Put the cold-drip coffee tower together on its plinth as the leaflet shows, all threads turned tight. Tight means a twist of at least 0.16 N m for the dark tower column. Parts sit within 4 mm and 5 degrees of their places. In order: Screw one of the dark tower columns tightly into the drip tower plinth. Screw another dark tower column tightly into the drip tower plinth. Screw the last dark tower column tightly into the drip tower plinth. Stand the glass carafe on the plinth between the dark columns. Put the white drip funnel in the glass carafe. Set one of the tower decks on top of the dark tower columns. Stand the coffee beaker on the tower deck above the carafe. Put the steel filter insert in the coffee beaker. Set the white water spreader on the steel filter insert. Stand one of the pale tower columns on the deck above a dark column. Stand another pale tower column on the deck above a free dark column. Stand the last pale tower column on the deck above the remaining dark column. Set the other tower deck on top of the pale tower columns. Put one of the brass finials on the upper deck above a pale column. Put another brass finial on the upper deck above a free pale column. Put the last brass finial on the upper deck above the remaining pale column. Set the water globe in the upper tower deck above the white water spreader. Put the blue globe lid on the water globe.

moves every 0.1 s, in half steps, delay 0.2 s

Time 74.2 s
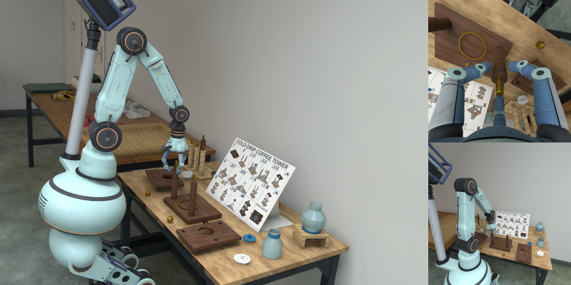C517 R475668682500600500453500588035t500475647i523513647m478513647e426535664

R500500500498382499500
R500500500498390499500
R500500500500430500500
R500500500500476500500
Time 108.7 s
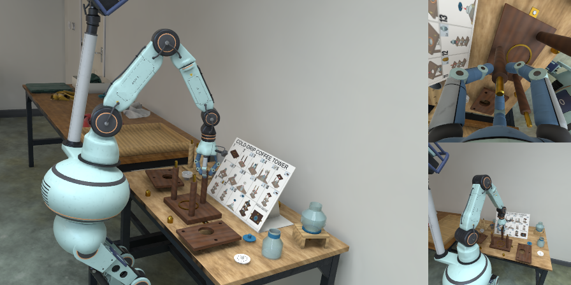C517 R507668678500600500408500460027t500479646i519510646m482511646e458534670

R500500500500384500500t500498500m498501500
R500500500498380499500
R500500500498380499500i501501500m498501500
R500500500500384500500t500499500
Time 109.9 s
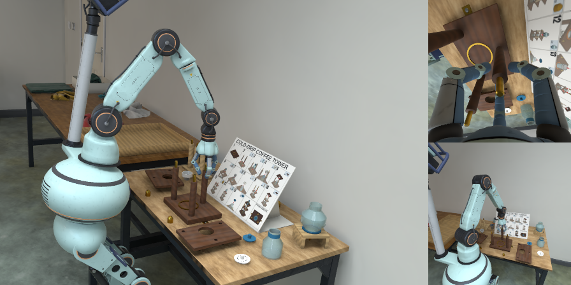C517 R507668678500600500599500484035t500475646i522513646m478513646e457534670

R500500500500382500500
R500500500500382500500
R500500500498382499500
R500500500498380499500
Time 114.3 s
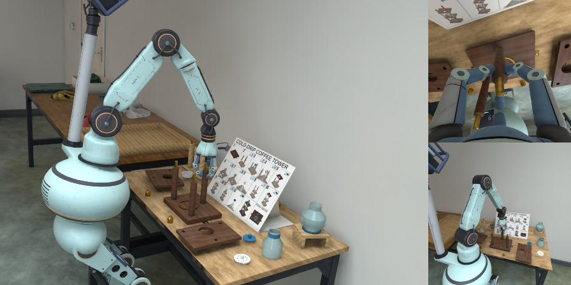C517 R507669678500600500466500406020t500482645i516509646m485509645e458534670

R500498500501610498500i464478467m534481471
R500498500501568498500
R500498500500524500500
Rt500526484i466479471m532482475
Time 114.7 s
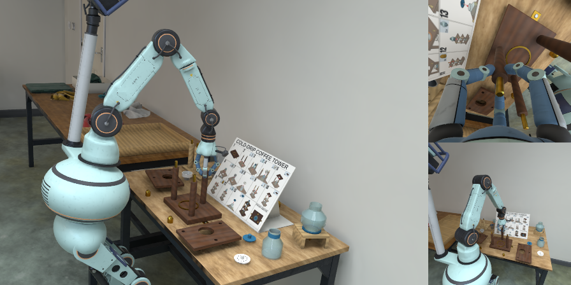C517 R507669678500600500408500461020t500482645i516509646m485509645e458534670

Rt500521488i472482478m526485482
Rt500520489i473483480m525486483
hold
hold
R500496500
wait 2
R500496500500498500500t500511495i485491491m513493493
R500496500500496500500t500500499i499500500m501500500
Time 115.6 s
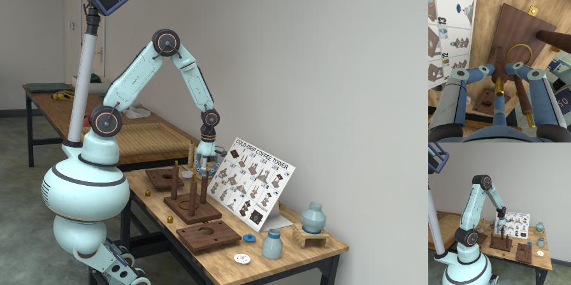C517 R507668678500600500406500466020t500482645i516509646m485509645e458534670

R500496500500494500500t500498500i502501500m498501500
R500498500500486500500t500496500i503502500m497502500
R500500500500448500500t500496500i503501499m497502499
R500500500500406500500
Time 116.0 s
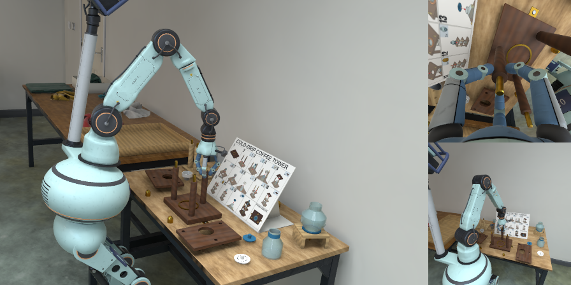C517 R507668678500600500408500462025t500479645i518511647m482510646e458534670

R500500500500386500500i503502500m498501500
R500500500500382500500t500498501i503502501m497502501
R500500500500380500500t500498501
R500500500500382500500t500498501
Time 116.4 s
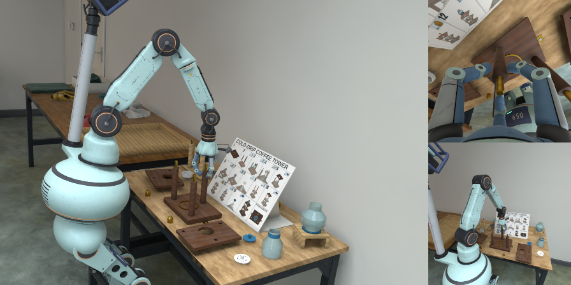C517 R507668678500600500453500411032t500476645i521512646m480511645e458534670

R500500500498382499500m498501501
R500500500498382499500
R500500500499380502500t500499500
R500500500499382502500
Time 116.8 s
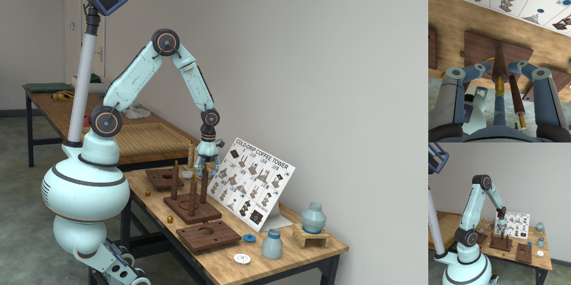C517 R507668678500600500540500408036t500474646i522513647m477513646e457534670

R500500500500384500500
R500500500500384500500
R500500500500382500500
R500500500500380500500
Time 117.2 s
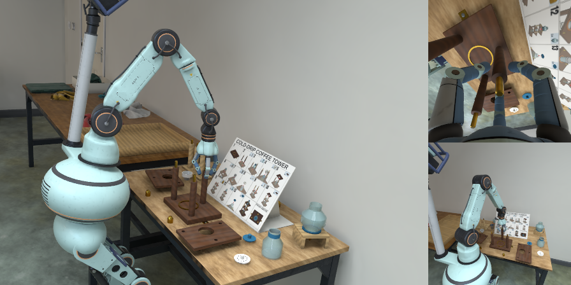C517 R507668678500600500596500473037t500473646i522513647m477513647e458534670

R500500500498382499500
R500500500498380499500
R500500500500382500500
R500500500499382502500
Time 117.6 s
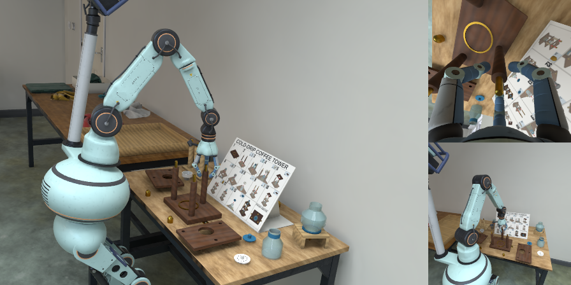C517 R507668678500600500581500558037t500473646i522513647m477513647e458534670

R500500500498384499500
R500500500498382499500
R498500499498382499500
R500500500500382500500
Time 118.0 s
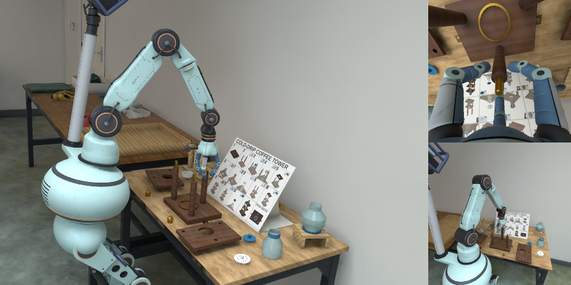C517 R507668678500600500506500600037t500473646i522513647m477513647e458534670

R500500500499382502500
R500500500497382501500
R500500500498380499500
R500500500500392500500
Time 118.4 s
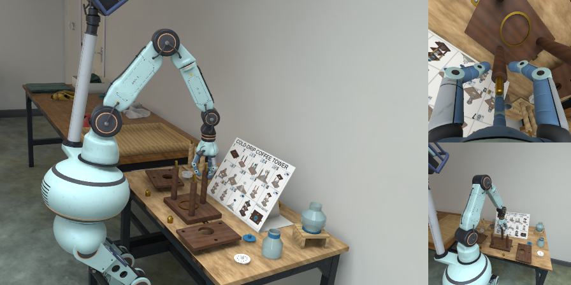C517 R507668678500600500426500567037t500473646i522513647m477513647e458534670

R500500500500432500500
hold
R500500500500496500500
hold
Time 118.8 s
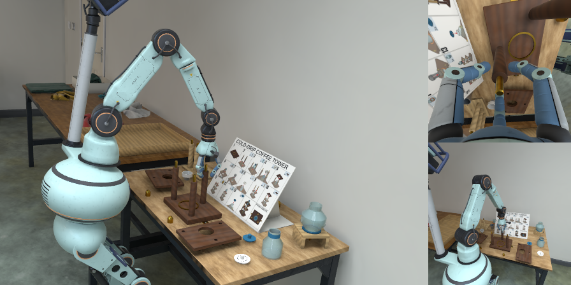C517 R507668678500600500401500511037t500473646i522513647m477513647e458534670

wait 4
R500502500
hold
hold
hold
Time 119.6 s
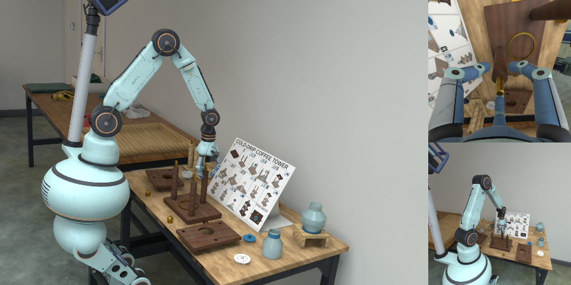C517 R507668678500600500400500509037t500473646i522513647m477513647e458534670

R500500500500498500500t500511500i490494500m510494500
R500500500500496500500
R500500500500500500500t500511500i493496500m510494500
R500500500500512500500t500507497i489494494m510494495
R500500500500552500500t500515491i478487485m521488486
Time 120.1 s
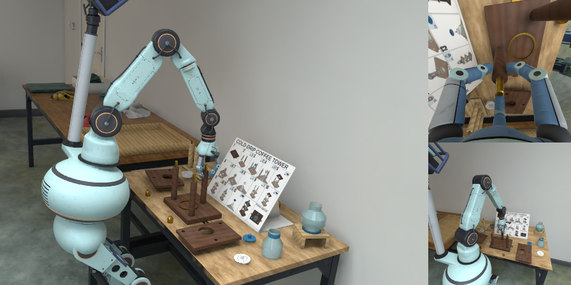C517 R507668678500600500400500508028t500478647i519511647m480511647e458534670

R500502500500594500500t500519488i474485481m524486482
R500500500502614501500
R500498500503620499500t500524485i468483475m530482476
R500498500500620500500t500528482i464481470m534480471
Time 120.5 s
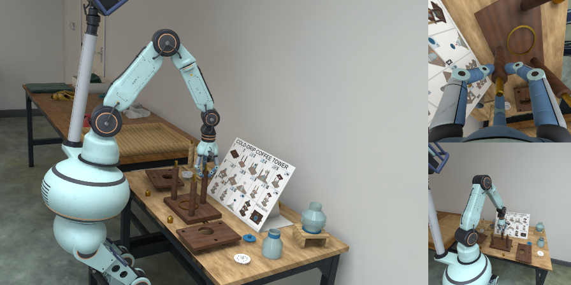C517 R507669678500600499410500544021t500481646i516508646m484509646e458534670

R500498500500620500500t500530480i462480467m535479468
R500498500500620500500
R500496500500620500500
R499496502500618500500
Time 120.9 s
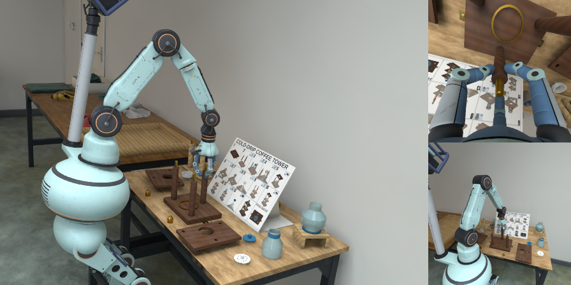C517 R507669678500600500479500598020t500482645i516508646m485509646e458534670

R499498502501618498500
R500498500501620498500
R500496500502620501500
R500496500502620501500
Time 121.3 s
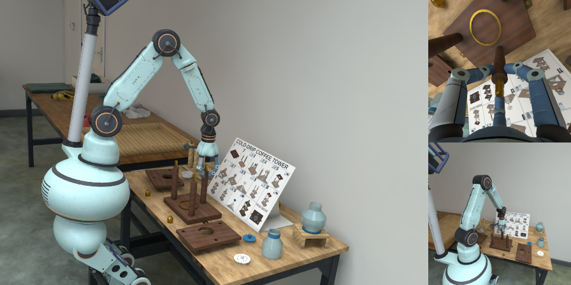C517 R507669678500600500563500578020t500482645i516508646m485509646e458534670

R500498500500620500500
R499498502500620500500
R500496500501620498500
R500496500501618498500
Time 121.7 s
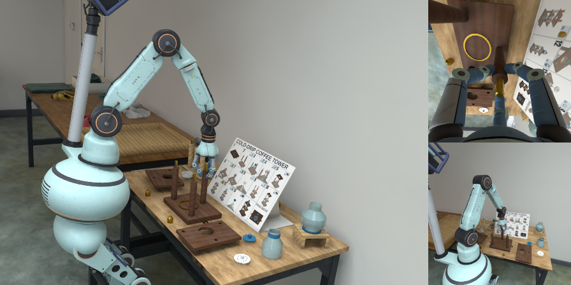C517 R507669678500600500600500499020t500482645i516508646m485509646e458534670

R500498500500618500500
R500498500502618501500
R500496500503620499500
R500496500500620500500
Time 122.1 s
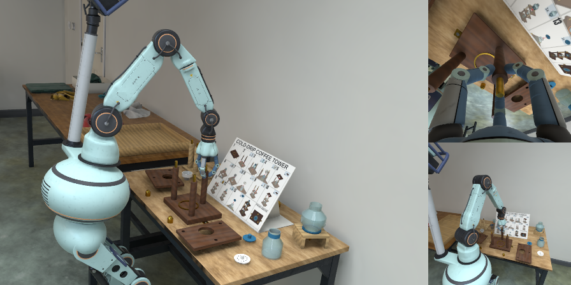C517 R507669678500600500561500421020t500482645i516508646m485509646e458534670

R500498500500618500500
R500498500500620500500
R500496500500620500500
R500496500501620498500
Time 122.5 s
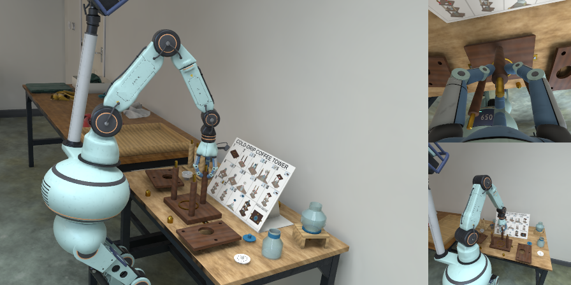C517 R507669678500600500477500403020t500482645i516509646m485509646e458534670

R500498500501610498500
R500498500500570500500
R500496500500524500500
R500496500500504500500
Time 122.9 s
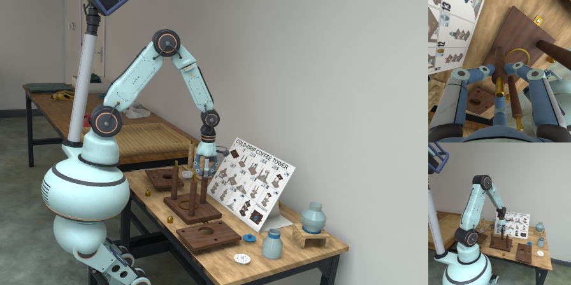C517 R507669678500600500410500456020t500482645i516508646m485509646e458534670

hold
Rt500522487i469484477m528482478
R500496500500498500500t500508496i488494494m511493494
R500496500500496500500t500499500i501500500m499500500
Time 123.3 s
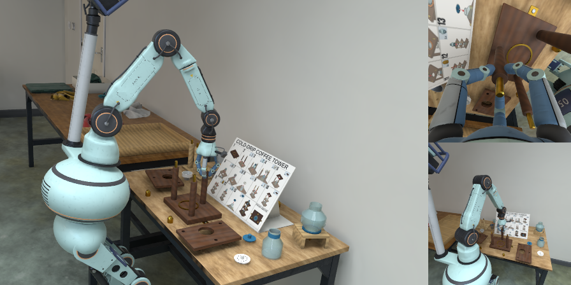C517 R507669678500600500406500466020t500482645i516508646m485509646e458534670

R500498500501494498500t500497500i503501500m498502500
R499498502501486498500t500496500i504502500m497502500
R498498499500452500500
R498500499499414502500t500499500
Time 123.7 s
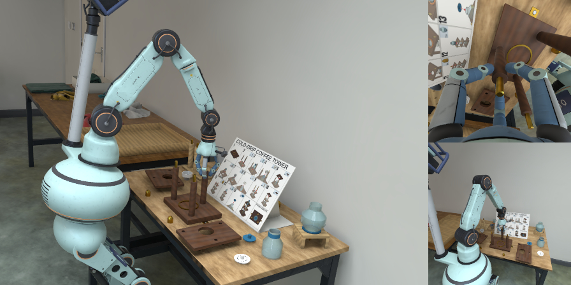C517 R507669678500600500407500462026t500479645i518510647m482511646e458534670

R500502500500394500500t500499500i502502500m497501500
R500500500500392500500t500498501
R500500500498392499500m498501500
R500500500498392499500t500498501i501501500
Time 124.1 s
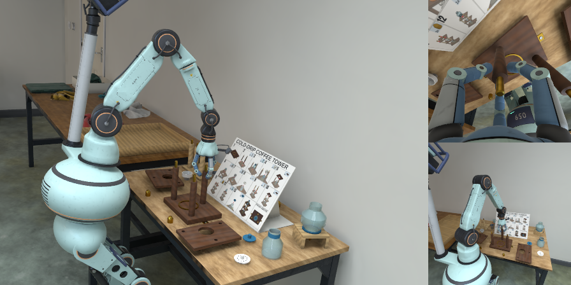C517 R507669678500600500448500415031t500477645i521512646m480512646e458534670

R500500500500392500500m499501500
R500500500499390502500t500499500
R500500500499392502500t500499500
R500500500500392500500
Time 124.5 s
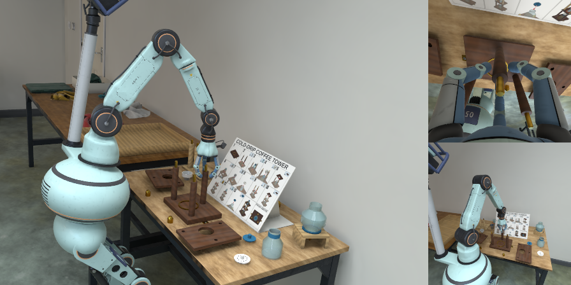C517 R507669678500600500527500404035t500475646i522513646m478513646e458534670

R500500500500392500500
R500500500500392500500
R500500500500390500500
R500500500498390499500
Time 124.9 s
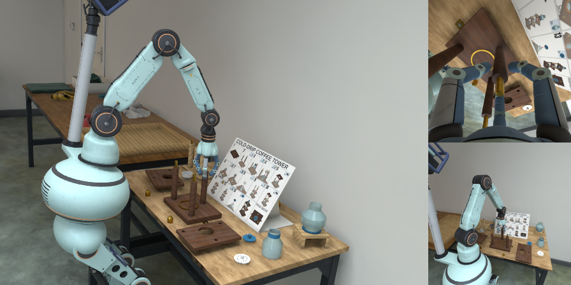C517 R507669678500600500583500444036t500474646i522513646m478513646e458534670

R500500500498390499500
R500500500500398500500
R500500500499438502500
hold
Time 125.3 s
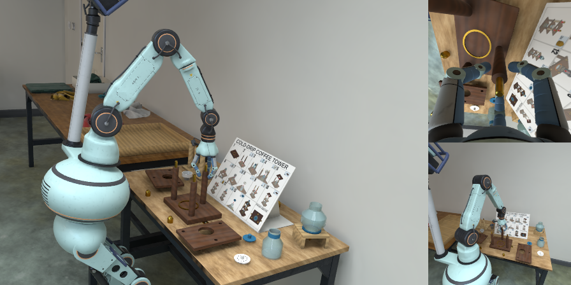C517 R507669678500600500597500524036t500474646i522513646m478513646e458534670

hold
hold
R500500500500498500500t500512500i490494500m510494500
R500500500500496500500
Rt500504500i497499500m503498500
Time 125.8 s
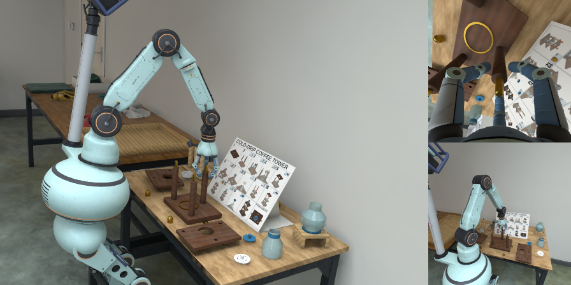C517 R507669678500600500587500549036t500474646i522513646m478513646e458534670

R500500500500510500500t500508495i489494493m512493493
R500502500501552498500t500520487i475485481m526485481
R500500500501592498500t500529481i466480471m535479471
R500498500502608501500t500530480i465480469m535479469
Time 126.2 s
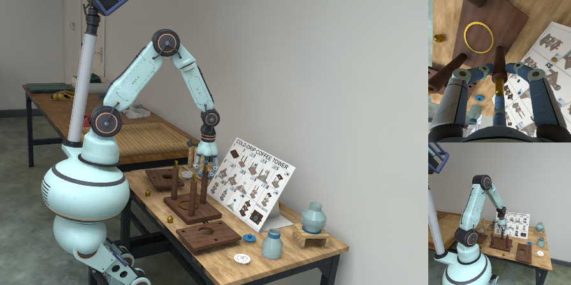C517 R507669678500600500588500548023t500481647i517510647m483510647e458534670

R500498500502610501500i464480469
R500498500500612500500
R500498500500614500500
R500498500501612498500m535478470
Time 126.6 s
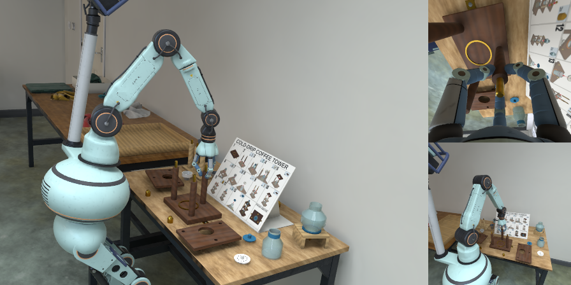C517 R507669678500600500597500475020t500483645i516509645m485510645e458534670

R500496500501612498500
R500498500500614500500
R500498500502606501500t500524485i468484476m529480477
R502496501500566500500t500523486i467488477m525478479
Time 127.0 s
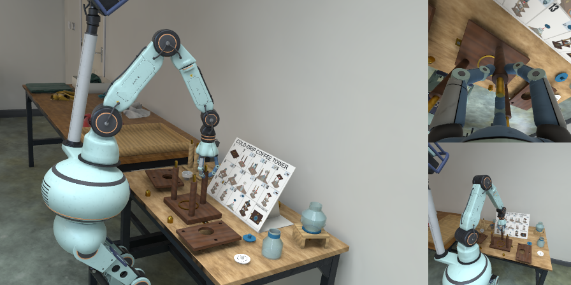C517 R507669678500600500555500416020t500483645i516509645m485510645e458534670

R503496499500524500500t500526484i462489473m525474476
Rt500529481i458488468m527472471
Ri458489468m527471471
R503496499500504500500m526470471
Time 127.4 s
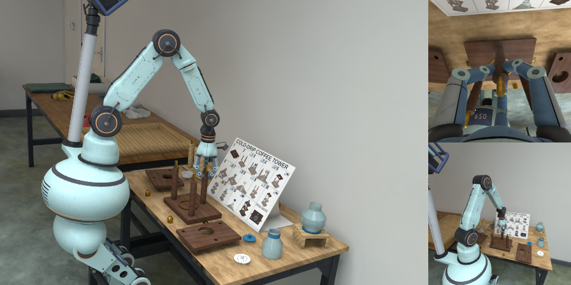C517 R506669678499600500497500400020t500483645i519504645m490514645e458534670

R503496499500518500500i458490468
R503496499500532500500
R503496499499526497500t501529481i457491469m526469471
hold
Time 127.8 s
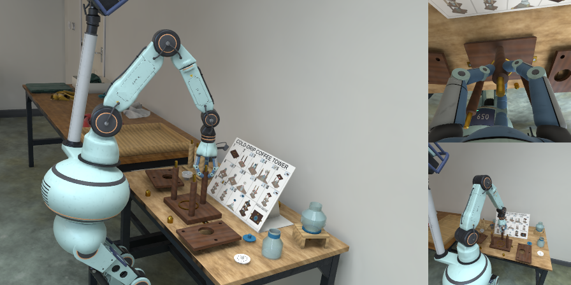C517 R506669678499600500491500400020t500483645i519504645m489513645e458534670

R503496499500502500500t501529481i457491468m525468470
hold
R503496499500502500500t501529481i456492468m525466470
Rt501529481i456493468
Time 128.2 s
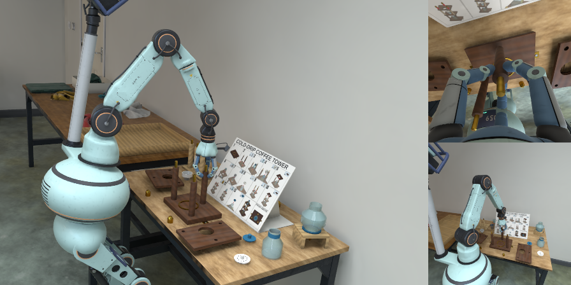C517 R506669678500600500480500402020t500483645i519504645m489513645e458534670

R503496499500506500500t501529481m524465469
R503496499500520500500t501529481i456494468
R503496499500534500500t502529481m524464469
R501496498500528500500t502529481i456496469m524463468
